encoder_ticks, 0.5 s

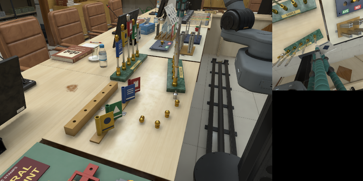R joints 35 10 28 63 -35 108 -105, 474 -371 340, 0 0 -100, 43 -90 0, 17. Torso joints 772. Base. Camera 295 873 535, 30 -80 -52, -94 -35 0
2442,2161,2371,2763,1653,3275,858,17,772,0,0,2048

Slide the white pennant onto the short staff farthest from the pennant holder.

2434,2165,2381,2777,1668,3249,874,14,772,0,0,2048
